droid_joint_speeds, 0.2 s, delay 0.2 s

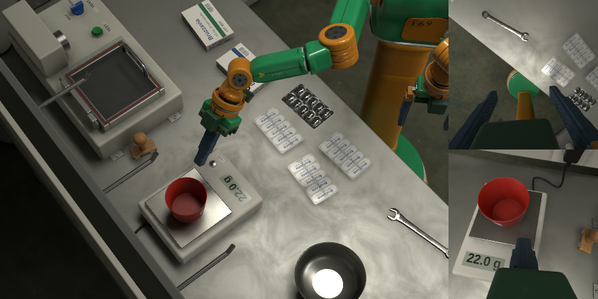R joints 107 2 106 80 99 54 129, 451 -478 126, 47 -33 -82, -62 -78 -4, 0. L joints 128 -15 -111 32 135 -106 47, 380 -25 256, 0 0 -100, 0 -100 0, 80. Torso joints 837. Camera 1179 -299 1570, -46 -8 -88, -13 99 -2

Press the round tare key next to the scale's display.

[-0.09, -0.03, 0.29, 0.21, 0.24, -0.25, -0.31, 1.00, 0.01, 0.01, 0.00, 0.02, 0.00, 0.01, 0.01, 0.00, 0.000]
